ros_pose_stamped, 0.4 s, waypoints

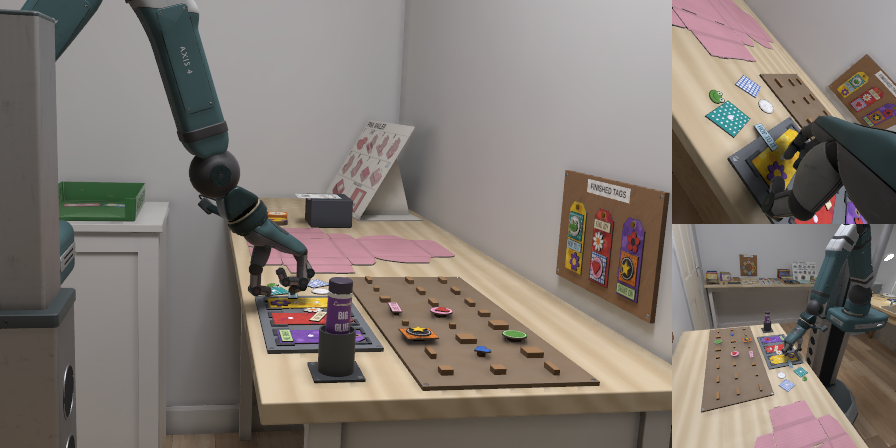R 178 -415 12, 0 -1 -100, 25 -97 1, 17, tips 17 24 107, 17 69 108, 6 44 74. Base. Camera -1008 -298 343, 97 -17 -17, -16 -99 4
pose: {position: {x: 0.1776, y: -0.4153, z: 0.0120}, orientation: {x: 0.992, y: 0.124, z: -0.002, w: 0.004}}
gripper: {position: 0.0168}
thumb: {thumb_x: 0.0171, thumb_y: 0.0244, thumb_z: 0.1067}
index: {index_x: 0.0173, index_y: 0.0686, index_z: 0.1083}
middle: {middle_x: 0.0062, middle_y: 0.0438, middle_z: 0.0737}
base: {forward: 0.0000, left: 0.0000, turn_left: 0.000}

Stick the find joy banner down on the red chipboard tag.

pose: {position: {x: 0.1264, y: -0.4499, z: 0.0337}, orientation: {x: 0.998, y: 0.059, z: -0.002, w: 0.005}}
gripper: {position: 0.0122}
thumb: {thumb_x: 0.0175, thumb_y: 0.0264, thumb_z: 0.1062}
index: {index_x: 0.0176, index_y: 0.0647, index_z: 0.1067}
middle: {middle_x: 0.0062, middle_y: 0.0439, middle_z: 0.0738}
